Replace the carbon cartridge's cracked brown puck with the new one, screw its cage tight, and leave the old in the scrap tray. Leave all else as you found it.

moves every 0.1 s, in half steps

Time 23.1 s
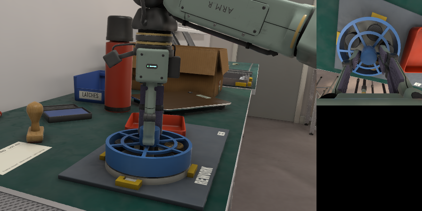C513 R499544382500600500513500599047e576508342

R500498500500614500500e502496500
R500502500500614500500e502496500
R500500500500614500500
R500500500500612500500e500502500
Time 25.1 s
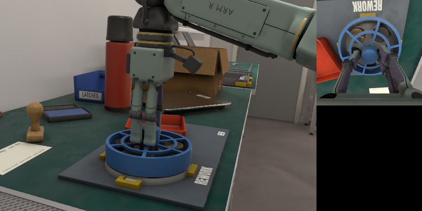C513 R499544382500600500464500407047e575510342

R500500500500500500460
R500500500500500500460
R500500500500500500460
R500500500500500500460
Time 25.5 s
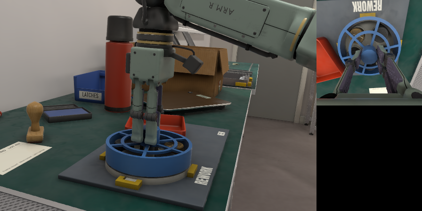C513 R499544382500600500464500407037e575510342

R500502500500500500463
hold
hold
hold
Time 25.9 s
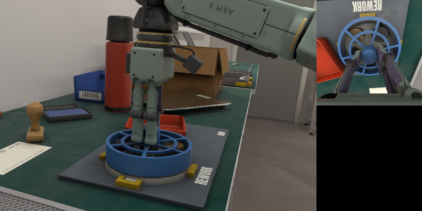C513 R499544382500600500464500407036e575510342

hold
hold
R500500500500484500500
R500500500500464500500
R500498500500440500500
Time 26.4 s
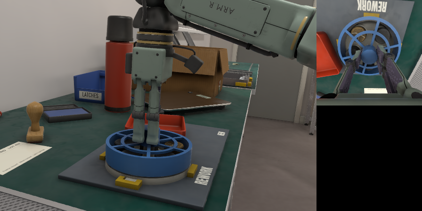C513 R499544382500600500480500402036e576509342

R500498500500418500500
R500498500500402500500e510470506
R500498500500394500500
R500498500500388500500
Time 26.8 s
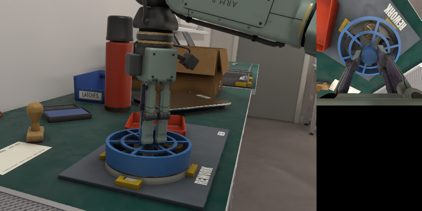C513 R499544382499600500549500413036e577504343

R502498500500384500500e502490504
R502498500500386500500
R500498500500386500500e496504500
R500498500500386500500e494504500
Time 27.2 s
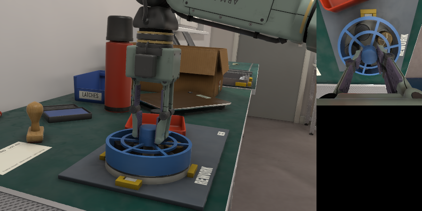C513 R499543382500600499597500476036e578502343

R500498500500386500500
R500498500500384500500e500500500
R500498500500386500500
R500500502502386500500e498506498
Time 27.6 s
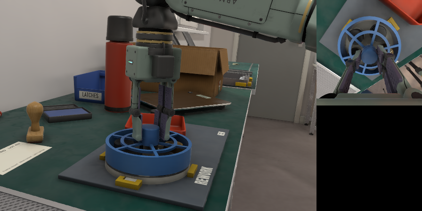C513 R499543382500600499584500555036e578502343

R500498500500386500500e498506498
R500498502500386500500
R500498500500384500500e500500500
R500498500500384500500
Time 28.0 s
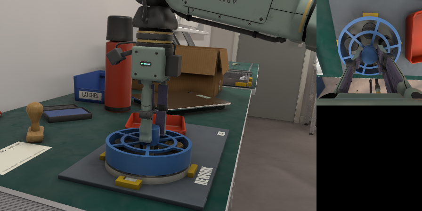C513 R499543382501600500517500598036e578502343

R498498500500384500500e500508498
R500498500500386500500e498508498
R500498500500386500500
R500498500500386500500e502498500
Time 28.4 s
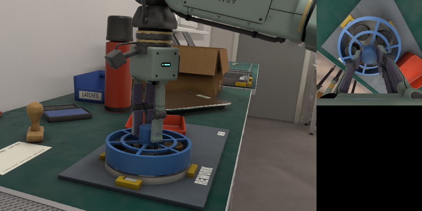C513 R499543382501600500439501580036e578502343

R500498500500386502500e504500498
R500498500500386500500e500506498
R500498500500384500500e498502500
R500500500500386500500e500498500
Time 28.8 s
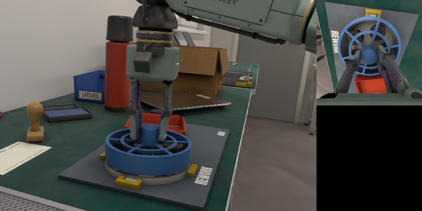C513 R499543383500600500401500511036e578503343

R500498500500386500500e500500500
R500498500500398500500
R500498500500414500500e502492502
R500498500500434500500
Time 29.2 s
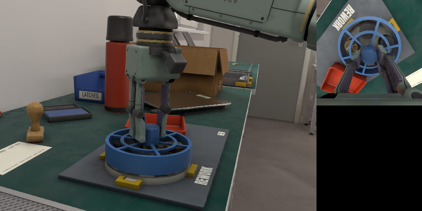C513 R499543383500600500413500450036e578502343

R500496500500454500500e498500500
R500492500500468500500
R500490500500478500500
hold
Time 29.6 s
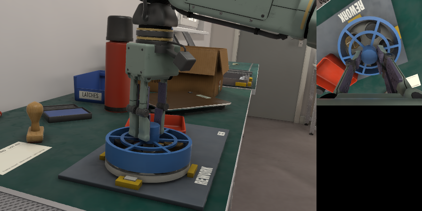C513 R499542383500600500430500429036e578501343

hold
hold
R502504500
R502508500500500500511
hold
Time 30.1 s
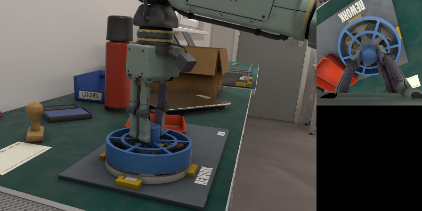C513 R499543383500600500430500429036e579501343

R500502500
hold
R500502500500502500500
R500500500500516500500
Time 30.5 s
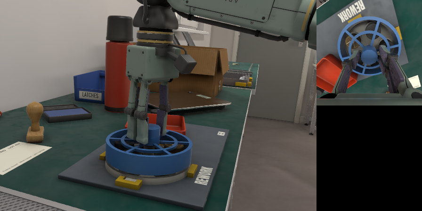C513 R499543382500600500430500429047e579501343

R500500500500536500500
R500500500500560500500
R500500500500580500500
R498500500500596500500e486530497
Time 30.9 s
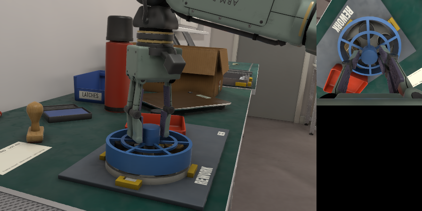C513 R499543382500600501408500461047e577504342

R500500500500602500500
R500502500500604500500
R500500500500606500500e500496502
R500500500498606500500
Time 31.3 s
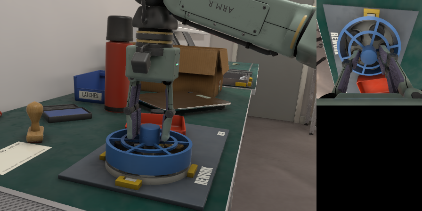C513 R499543383500600501406500535047e576508342

R500498500498606502500e500500500
R500500502500604500500e502496500
R500500500500606500500
R500500500500606500500e496504500
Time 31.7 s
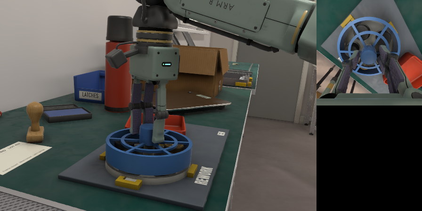C513 R499543383500600500455500589047e576507342

R500502500500608500500e502496500
R500500500500606500500
R500498500500604500500e498504500
R500500500500596500500e504492502
